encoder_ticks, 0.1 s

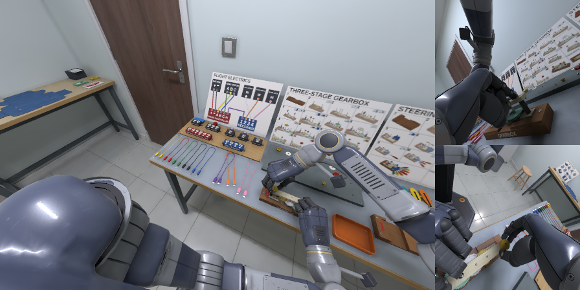R joints 27 74 -77 78 106 -87 -71, 441 -41 82, 0 -1 -100, -51 86 -1, 18, tips 15 29 124, 24 62 125, 6 62 125, -10 42 57, -22 41 52. L joints -73 31 -1 60 -94 -93 90, 432 -148 70, 80 27 -54, -50 -18 -84, 0, tips 21 -44 80, 25 -48 125, 6 -43 74, -10 -40 66, -22 -38 60. Torso joints 509. Base. Camera 105 34 573, 64 31 -70, 43 -90 0
2361,2885,1167,2940,3253,1057,1237,18,15,29,124,24,62,125,6,62,125,-10,42,57,-22,41,52,1216,2400,2038,2729,976,992,3069,0,21,-44,80,25,-48,125,6,-43,74,-10,-40,66,-22,-38,60,509,0,0,2048

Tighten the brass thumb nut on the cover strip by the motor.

2459,2867,1139,3086,3153,1215,1535,3,15,37,122,23,59,124,6,59,124,-10,41,58,-21,42,51,1217,2399,2039,2723,982,995,3069,0,21,-44,81,20,-34,119,6,-43,75,-10,-41,66,-22,-39,61,508,0,0,2048
